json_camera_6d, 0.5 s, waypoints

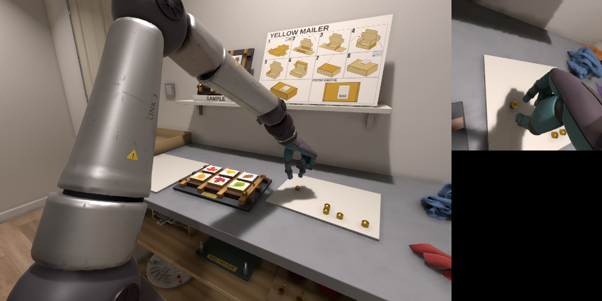R 225 76 648, 0 96 29, 95 -9 30, 12, tips 15 28 125, 15 65 126, 6 44 74, -10 41 66, -22 39 59. Base. Camera 1153, -1 -96 -30
{"arm": {"position": [0.225, 0.076, 0.648], "rotation": [-0.315, -0.274, 0.909, 0.949, -0.094, 0.300], "gripper": 0.012, "thumb": [0.015, 0.028, 0.125], "index": [0.015, 0.065, 0.126], "middle": [0.006, 0.044, 0.074], "ring": [-0.010, 0.041, 0.066], "little": [-0.022, 0.039, 0.059]}, "base": [0.000, 0.000, 0.000]}

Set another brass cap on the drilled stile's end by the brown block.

{"arm": {"position": [0.239, 0.098, 0.661], "rotation": [-0.317, -0.279, 0.906, 0.948, -0.101, 0.300], "gripper": 0.012, "thumb": [0.015, 0.027, 0.125], "index": [0.015, 0.067, 0.126], "middle": [0.006, 0.044, 0.073], "ring": [-0.010, 0.041, 0.065], "little": [-0.021, 0.039, 0.059]}, "base": [0.000, 0.000, 0.000]}
